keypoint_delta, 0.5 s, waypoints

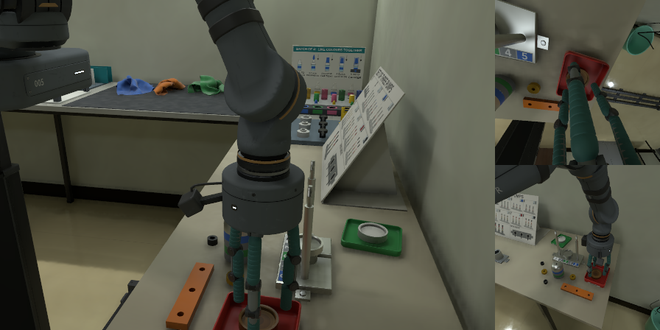R 20 385 468, 0 100 0, 73 0 -68, 62. Base. Camera 429, 0 36 93, 100 -1 0

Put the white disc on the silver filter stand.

R596381537539502524485498475 B500500500
